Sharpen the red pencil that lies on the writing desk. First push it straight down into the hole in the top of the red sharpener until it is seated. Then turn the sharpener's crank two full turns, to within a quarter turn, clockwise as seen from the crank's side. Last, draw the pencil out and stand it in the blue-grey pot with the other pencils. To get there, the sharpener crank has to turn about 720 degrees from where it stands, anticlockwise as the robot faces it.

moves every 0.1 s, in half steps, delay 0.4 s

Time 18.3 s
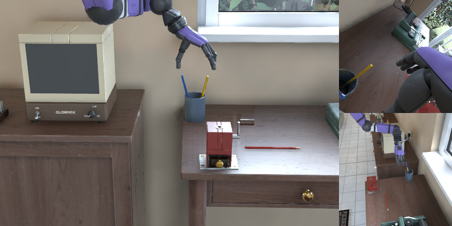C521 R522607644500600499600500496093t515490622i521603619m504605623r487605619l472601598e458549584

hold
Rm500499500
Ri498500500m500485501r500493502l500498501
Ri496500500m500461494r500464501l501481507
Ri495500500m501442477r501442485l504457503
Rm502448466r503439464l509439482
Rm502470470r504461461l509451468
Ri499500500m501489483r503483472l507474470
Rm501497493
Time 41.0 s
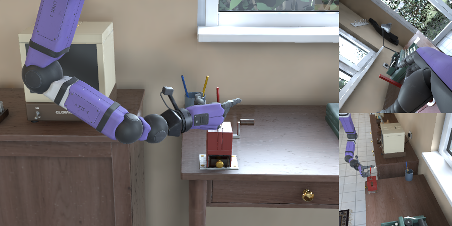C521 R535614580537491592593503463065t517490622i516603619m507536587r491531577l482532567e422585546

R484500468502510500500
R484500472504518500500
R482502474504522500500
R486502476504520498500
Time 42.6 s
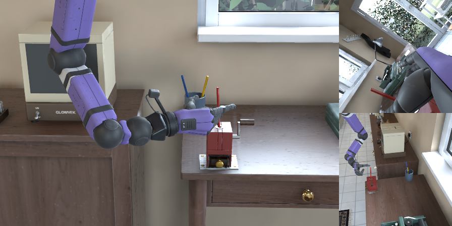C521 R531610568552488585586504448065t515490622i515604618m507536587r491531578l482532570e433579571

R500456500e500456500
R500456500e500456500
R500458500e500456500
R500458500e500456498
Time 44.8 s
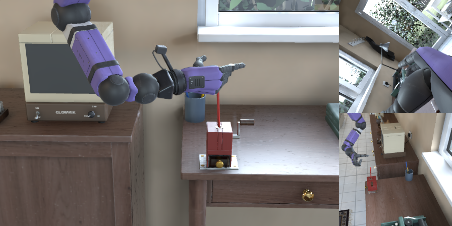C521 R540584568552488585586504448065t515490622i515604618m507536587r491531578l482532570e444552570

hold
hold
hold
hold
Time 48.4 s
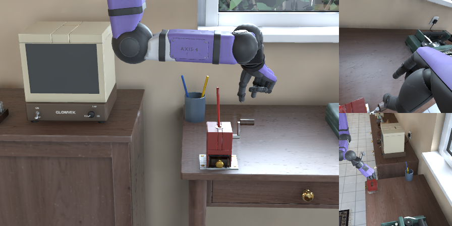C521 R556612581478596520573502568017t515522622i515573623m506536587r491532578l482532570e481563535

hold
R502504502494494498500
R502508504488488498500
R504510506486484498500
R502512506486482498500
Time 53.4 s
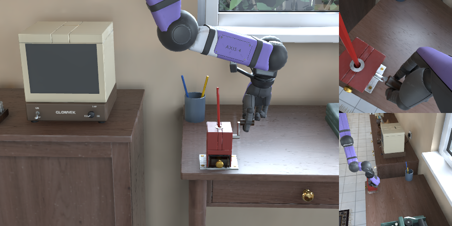C521 R555634576482589459502542591000t515533622i517556621m506536585r491532578l482532570e506557541

Rt501513496i501491497m501498496r500499496l502499496
Rm501498496r500499496
R500500500t501511497i502491497m500498496r500499496l502499496
Rt501507498i501495498m500499496r500499496l501499496
Rt500506499i500497499m500499496r500499496
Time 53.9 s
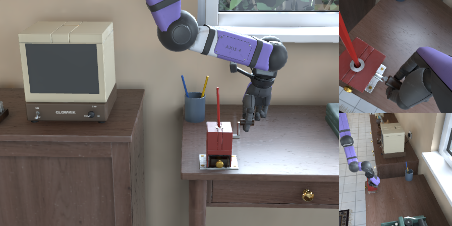C521 R555634576482589459502542591000t515536621i517552620m506535584r492531576l482532568e506557541

Ri500497499m500499496r500499496l500500498
R500504512m500500497r500499496l500501499
R502510532t501507498
R501518550
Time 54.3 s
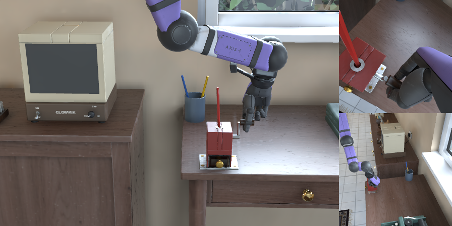C521 R555634576482589459503542591000t515536622i518552620m507533579r492530572l483530563e506557541

R501530550i500496499r500501498
R501540540502500500500
R502548530t501507497i501495498r500500497l501500500
R502552514t501508497i501494498m500500498r500500496l501500499
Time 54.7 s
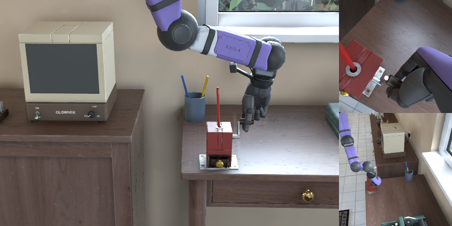C521 R555636581482589459502543590000t515538622i518551620m507533576r492529569l483531561e506557543

R502554500t501509497i501494498m500500497l501500498
R500554484t501510496i501493497m500499496r500500496l501500498
R498550468t501512496i501493497m500499497r500500496l500500498
R497538456
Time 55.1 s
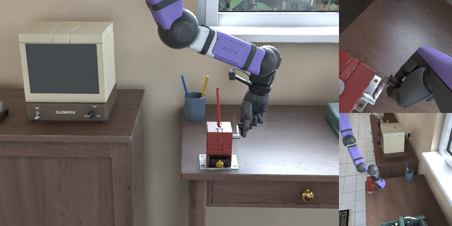C521 R555646587481589459502542591000t515538621i518550619m507533575r492529568l483531560e507557546

R497526446i502490496
R497512438i502487495
R499496436t502506498i502487495l501500500
R501478440500500500500t502507497
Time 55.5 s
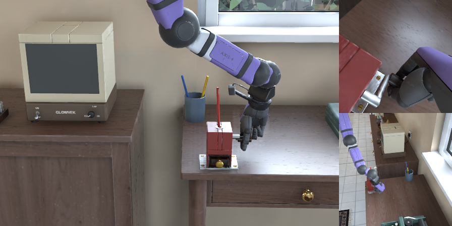C521 R555655582482589459502542591000t515541621i517552620m507533571r492529565l483531557e507557546

R503464450t502509496m500500499
R503454462i502488496
R502446478
R502442492
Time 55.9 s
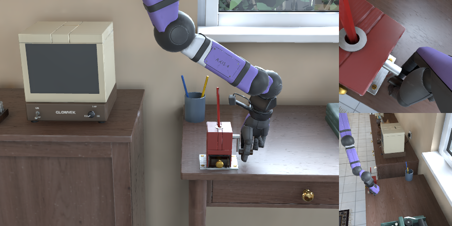C521 R554656571481589459502542591000t515541621i517554620m507533570r492529564l483531557e503558541

R502440506
R504444520
R503452534
R503462544t501514495i501492497
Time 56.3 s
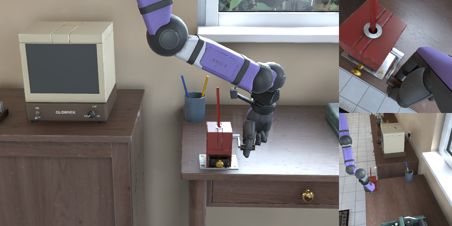C521 R554648565482589459502542591000t515539621i517551620m507533570r492529564l483531557e500559538

R503472554
R503486556
R503498560i502490496
R503514558t501509497i501492497
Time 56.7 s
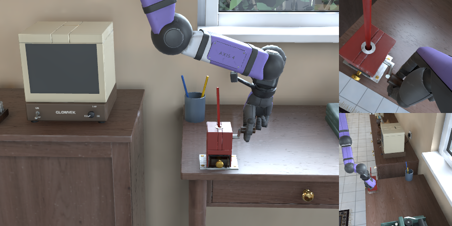C521 R554637570482589459502542591000t515541621i517551620m507533570r492529564l483531557e504558539

R503528552
R501540542
R502548532t502513495i502491497
R500554516i502490496
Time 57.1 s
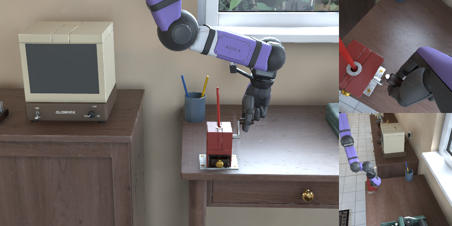C521 R555636580481589459502542591000t515541621i517553620m507533570r492529564l483531557e506557542

R500554502t502514494
R498552486t501512495i501492497
R498548472t502514494
R499540458t501510496i501489496
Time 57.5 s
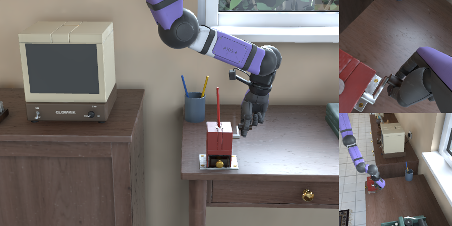C521 R555646586481589459502543590000t515540621i518552620m507533570r492529564l483531557e507556546

R497528446i502487495
R497514440t502508497
R497496436t502507498i503486495
R499478440t502508497
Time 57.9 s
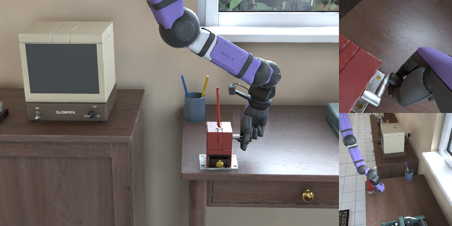C521 R555655582481589459502542591000t515542620i517553620m507533570r492529564l483531557e507556546

R501464448
R501454462i498486495
R502444476500500500500t501512495i498488495
R502442492
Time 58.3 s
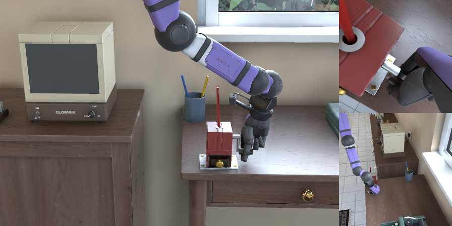C521 R554656572481589459502542591000t515541621i520554621m507533570r492529564l483531557e505558543

R504440506t502513495i502490496
R504444522
R503450534
R503462544i501492497
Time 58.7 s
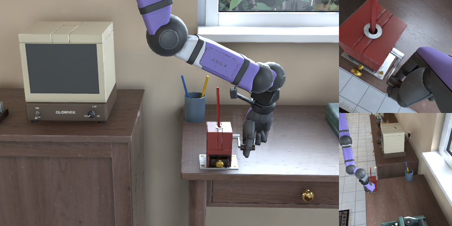C521 R554646565482589459503542591000t515539621i518551620m507533570r492529564l483531557e500559538

R503472552t502513495
R501484544i501490496
R502490528
Rt502509497i502490497
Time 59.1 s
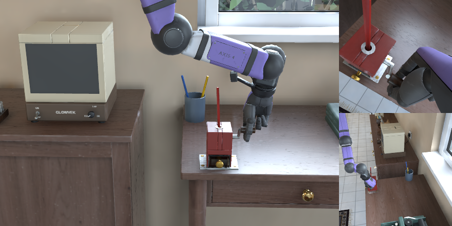C521 R554637569482589459503542591000t515541621i518552620m507533570r492529564l483531557e503559538

Rt501505498i501494498m500500501
Ri501494498m500500502r499500500l501500502
Rm500500503l500500502
Rt501500500i500502500m500500503
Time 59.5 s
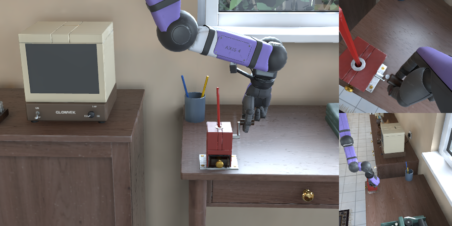C521 R554635576481589458503543590000t515541621i517554620m507533570r492529564l483531557e506557541

Rt500486504i498520503m500501506r500500502l500500502
Rt499465504i498533502m500502509r500500505l501500506
Rt499457501i499541498m500503509r499502510l501500505
Rt501466498m500501505l500501509
Ri500519496m499502506r499502506
Rt501490498m499501505r500501503l499502507
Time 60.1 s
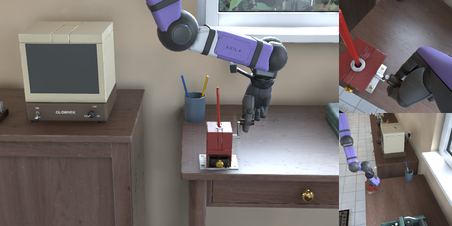C521 R554634576481589459502542591000t515538622i517559622m507533574r492529565l482531558e506557541

Rm499502506r500500502l500501502
Rt499497499l500501502
R502492504500502496500t499507499i500493502m500501503l500501502
R504470514498508486500t500512500i500489503m500501502
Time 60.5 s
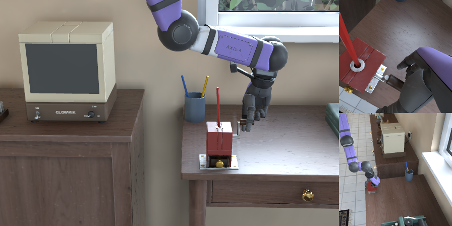C521 R554634576481589459502542591059t516495623i515601619m506535583r491531576l482531567e507557541

R506456520500518482500t500511500
R506460516508528486500t500509497i500493502
R508470508514534492500t500511489i500491495
R506476506518536496500t500510488i501486484
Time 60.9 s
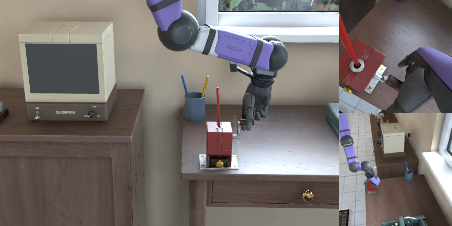C521 R555633577483590459504542591059t515494622i515600620m506536587r491531578l482532570e505558541

R504476508518536498500t501511488
R506476506518534498500t501512491i501491488
R506474506518534500500t501511494i501491496
R506474508520534502500t500503498i500500499l501500500
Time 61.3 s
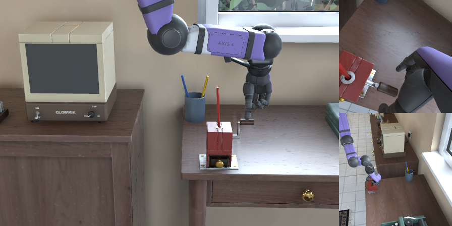C521 R556626580484593467525536590038t515509616i515587620m506536587r491531578l481533570e498560540

R506474508518534502500t501504498i501496498m501499498r500499497l501499499
R504474510518532502500t501503499i501495499m501500500r500500499l501500500
R504472510518532504500i501495500l500500501
R502470510518532506500t500501500i500498501r500500501
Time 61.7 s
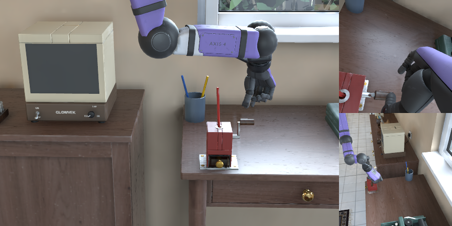C521 R557621582479596482544526586020t516521606i516576606m506536587r491531578l481533570e495561538

R498470508516532504500t500502499i500499499m499500500r500500499l501500500
R492468504514534502500t499500500i500499500r501500500l501500501
R482468502514536500500t500499500i500498500r500500499l501500500
R478468498514536498500t500502499i500495499m500499498r500499497l501500499
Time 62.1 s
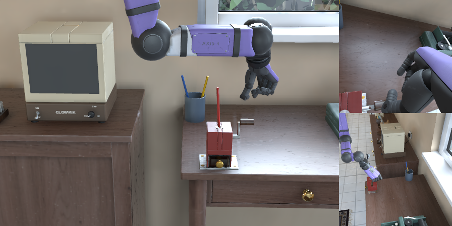C521 R558616585475597500563517576013t517525604i518571605m507536586r491531578l482532570e491562537

R470472494514536496500t501501500i500499500m501500500r499500500l500501500
R466472489514536496500m500501501
R458472487516536498500t500499501r500500501
R454470483516536498500l500500501
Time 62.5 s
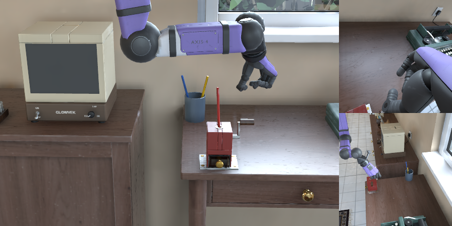C521 R556609586475595518581510558012t517525604i518569605m506536586r492531578l482532570e479563536

R442474479514536496500
R430484475512534496500
R430504475510528498500
R452530481506516498500
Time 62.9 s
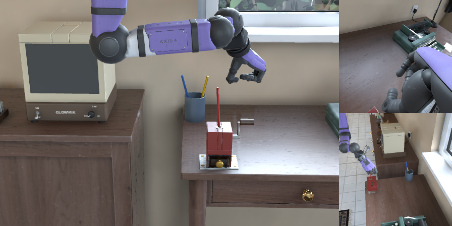C521 R549603585483593533593504537011t517527604i518569605m506536587r491531578l482533570e459562535

R476548490504508498500
R494550494
R498544496
R502534498
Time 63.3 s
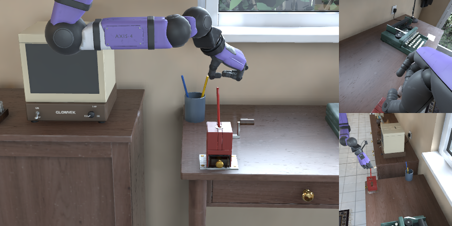C521 R537601580492590543599501516012t517526604i518569605m506537587r491531578l481532570e435555534

R502524498
hold
hold
R498500500
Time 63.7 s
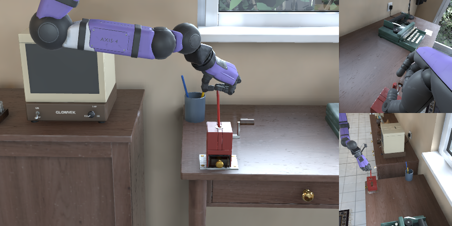C521 R535610579494590544599500514012t517526604i518569605m506537587r491531578l481532570e434554532

hold
hold
R500500502t500503499i500497499m500499499r500500498l501500500
R500500506t500501500i500499500m500499500r500500499
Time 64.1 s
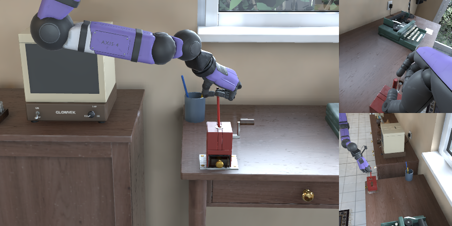C521 R535612579494590544599500514012t517526604i518569605m506537587r491531578l481532570e434554533

Rt500503499i500498499m500500499r500500499
Rt500500501i500501500m500501501l500500501
hold
Ri500501501
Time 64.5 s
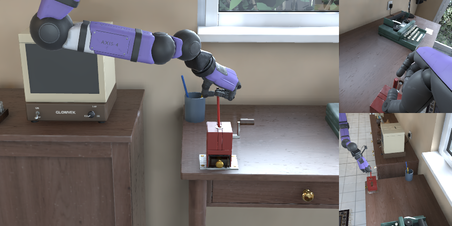C521 R535612579494590544599500515009t517528604i518567605m506536586r491531578l482532570e434554532

Rt500499500
Rt500501499
Rt500504499i500497499m500499498r500500498l501500499
Rt500501500i500499500m500499500r499500500l501500500
Rt500503499i500497499m500499498r500500498l501500499
Rt501503499i501496499m500498496r500499496l501499497
Rt500499500i500499500m500501501r500500501l500501501
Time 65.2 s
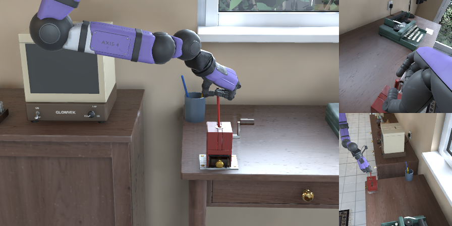C521 R535612580494590544599500515009t517529604i518568605m506536587r491531578l482532570e434554531

Rt500501500i500497499m500501500r500500499l501500500
Rt500499501i500500501m500501503r500501502l500501502
Rt500504501i500496500m500501502r500500501l500501502
Ri501496500
Rt500504500i501495499
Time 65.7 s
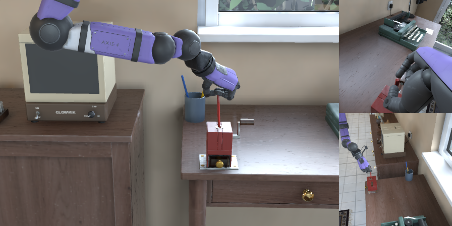C521 R535612580494590544599500515004t517531603i518564604m506536585r491531577l482532569e434554531

Rt500503500i501495499
Ri500495499l501500500
Rt500502500i500495499
Rt500503500i501495499
Rt500500499i500499499
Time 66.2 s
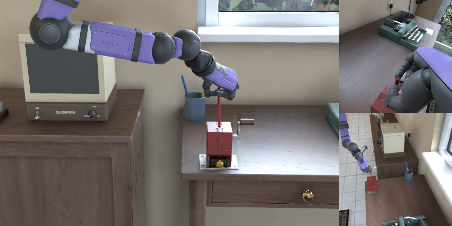C521 R535612580494590544599500515000t518535604i519560604m506536587r491531579l481533571e434554531

Rt500501498i500498498m500499497r500499497l501499498
Rm500498496r500499496l501499496
Rt501504498i501497498m500498496r500499496
Rm500498496r500499496l501499496
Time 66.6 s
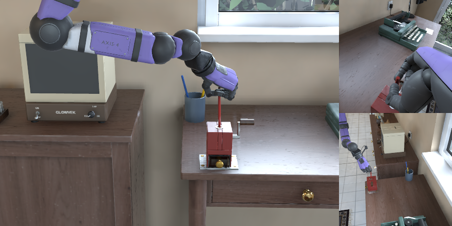C521 R535612580494590544599500515000t517536605i519555604m506536587r491531578l482532570e434554531

Rm500498496r500499496l501500496
Rt500502499i500497499m500499496r500499496
Rt500502499i500497499m500499496r500499496l501500497
Rt500503500m500499496r500499496l501500497
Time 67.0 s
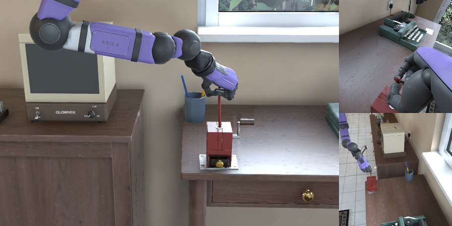C521 R535612580494590544599500515000t518538603i520554602m506535583r491530575l482531567e434554531

Ri501497499m500499496r500499496l501500497
Rt500503499
Rt500501499i500499499m500500499r500500499l501500500
Rt499496500i498507501m500502505r500501503l500500505
Rt499490501i497514503m500503509r500501506
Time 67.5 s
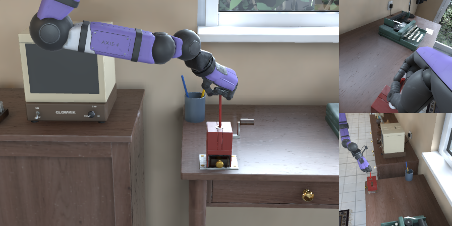C521 R535612580494590544599500515000t518540603i520552602m507533577r492529569l483531561e434554531

Rt499489501i498515503m500501504l499501509
Rt500491501m500501506
Rm500501504r500501503l499501505
Rm500501503
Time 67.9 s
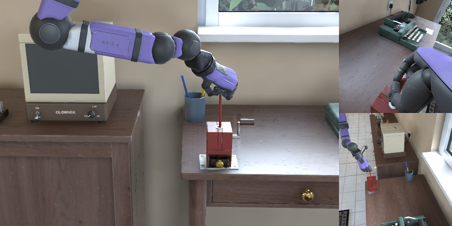C521 R535612580494590544599500515000t517538603i519555602m507533578r492529570l483531562e434554531

Rm500501502r499501502l500501502
Rm500501502
Rr500501501
hold
